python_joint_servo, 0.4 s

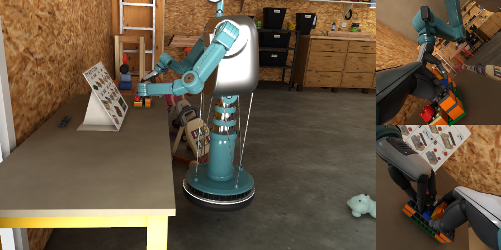R joints 36 17 -54 110 2 -91 56, 470 -61 800, -1 -1 -100, 100 0 -1, 26, tips 14 27 124, 21 67 125, 4 68 125. L joints 41 20 -47 68 117 -58 -94, 470 -9 790, 1 -65 -76, 1 76 -65, 0, tips 14 -49 121, 21 -54 127, 4 -52 126. Torso joints 276. Base. Camera 412 1877 1223, -9 -95 -31, -100 8 5
right.servo_j([0.636, 0.290, -0.941, 1.913, 0.039, -1.593, 0.969])
right.gripper.move(0.026)
right.move_thumb(0.014, 0.027, 0.124)
right.move_index(0.021, 0.067, 0.125)
right.move_middle(0.004, 0.068, 0.125)
left.servo_j([0.707, 0.343, -0.816, 1.181, 2.049, -1.011, -1.643])
left.gripper.move(0.000)
left.move_thumb(0.014, -0.049, 0.121)
left.move_index(0.021, -0.054, 0.127)
left.move_middle(0.004, -0.052, 0.126)
torso.move(0.276)
base.move(0.000, 0.000, 0.000)

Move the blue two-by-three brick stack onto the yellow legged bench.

right.servo_j([0.675, 0.258, -0.898, 1.861, 0.147, -1.646, 0.922])
right.gripper.move(0.011)
right.move_thumb(0.016, 0.054, 0.114)
right.move_index(0.020, 0.048, 0.119)
right.move_middle(0.004, 0.058, 0.122)
left.servo_j([0.705, 0.332, -0.822, 1.148, 2.041, -1.013, -1.656])
left.move_thumb(0.015, -0.047, 0.122)
left.move_index(0.020, -0.045, 0.124)
left.move_middle(0.004, -0.048, 0.124)
